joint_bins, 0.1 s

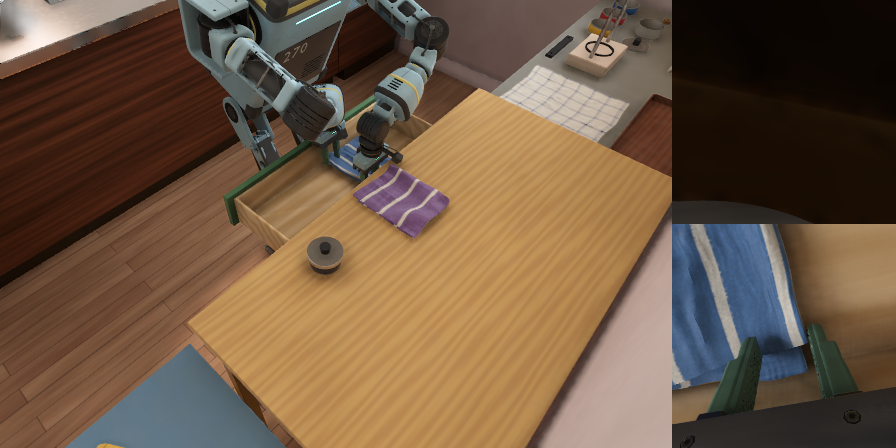R joints 106 7 -131 127 -131 69 -46, 255 -53 752, 15 0 -99, 0 -100 0, 38. L joints 101 0 -115 86 -102 66 -90, 406 -43 747, 1 2 -100, -1 -100 -2, 38. Torso joints 438. Base. Camera 988 -848 1745, -42 47 -78, 74 68 1

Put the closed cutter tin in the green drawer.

132 129 131 133 132 130 128 89 132 129 130 133 130 131 130 87 128 128 128 128
